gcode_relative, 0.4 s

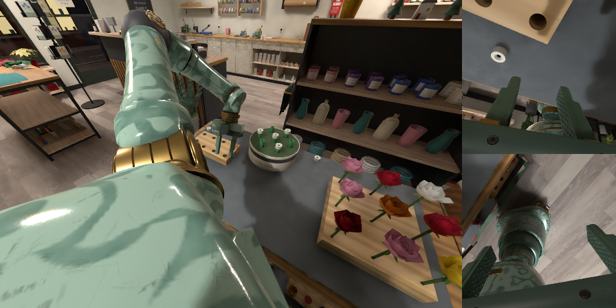R 354 -211 302, 0 0 -100, 0 -100 0, 110. L 231 508 107, -31 -35 -88, 75 -66 0, 45. Base. Head 70 43. Camera 102 78 510, 25 69 -68, 94 -34 0

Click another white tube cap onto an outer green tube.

T1 G91 G1 X-0.3 Y-0.1 Z0.1
T2 G91 G1 X-66.3 Y13.6 Z-25.1 A0.0 B0.2 C0.1 S44.8
